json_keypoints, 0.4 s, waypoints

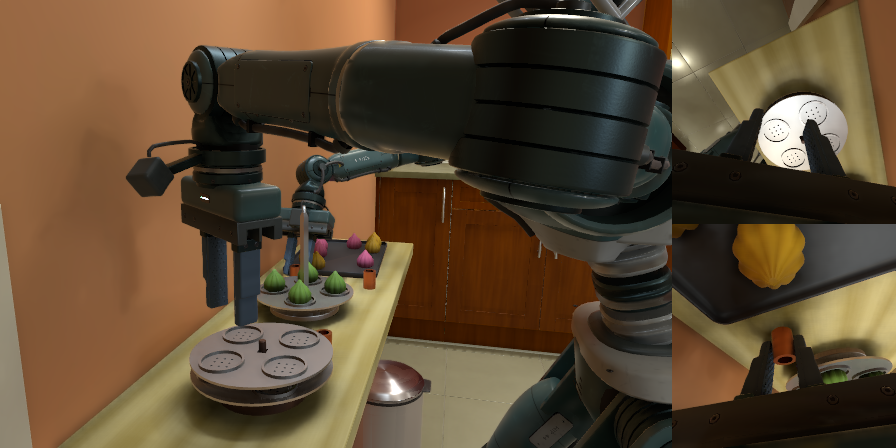R 505 -123 884, 3 50 -87, -100 4 -1, 23. L 408 358 1004, 2 0 -100, 82 -57 2, 46. Base. Camera 188 800 1188, 24 -95 -21, -97 -25 1
{"right": {"points": [502.3, -182.7, 988.4, 526.7, -123.8, 884.5, 484.0, -122.0, 884.3]}, "left": {"points": [406.0, 358.2, 1123.9, 435.2, 338.9, 1004.4, 380.9, 376.8, 1003.4]}, "base": [0.0, 0.0, 0.000]}

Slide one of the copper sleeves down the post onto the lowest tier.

{"right": {"points": [470.3, -142.7, 1124.7, 508.5, -92.4, 1020.8, 471.2, -79.8, 1020.6]}, "left": {"points": [405.9, 358.2, 1123.9, 435.2, 338.9, 1004.5, 380.8, 376.8, 1003.4]}}
